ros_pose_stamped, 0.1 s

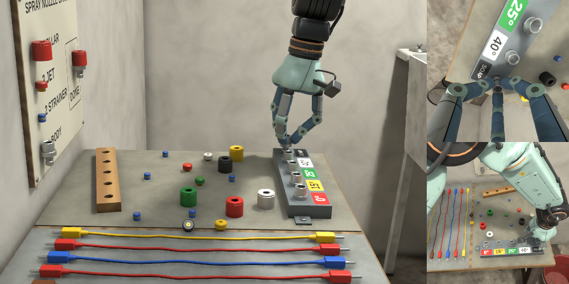R 294 -388 57, 14 3 -99, 97 20 14, 13, tips 0 -14 146, 12 7 147, -13 7 146. Camera 229 575 373, 19 -92 -33, -98 -21 2
pose: {position: {x: 0.2935, y: -0.3881, z: 0.0573}, orientation: {x: 0.631, y: 0.773, z: 0.056, w: 0.045}}
gripper: {position: 0.0127}
thumb: {thumb_x: 0.0000, thumb_y: -0.0145, thumb_z: 0.1465}
index: {index_x: 0.0120, index_y: 0.0068, index_z: 0.1466}
middle: {middle_x: -0.0129, middle_y: 0.0072, middle_z: 0.1458}

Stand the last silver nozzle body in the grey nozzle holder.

pose: {position: {x: 0.2935, y: -0.3881, z: 0.0483}, orientation: {x: 0.631, y: 0.773, z: 0.056, w: 0.045}}
gripper: {position: 0.0000}
thumb: {thumb_x: 0.0000, thumb_y: -0.0083, thumb_z: 0.1441}
index: {index_x: 0.0037, index_y: 0.0017, index_z: 0.1424}
middle: {middle_x: -0.0060, middle_y: 0.0031, middle_z: 0.1420}
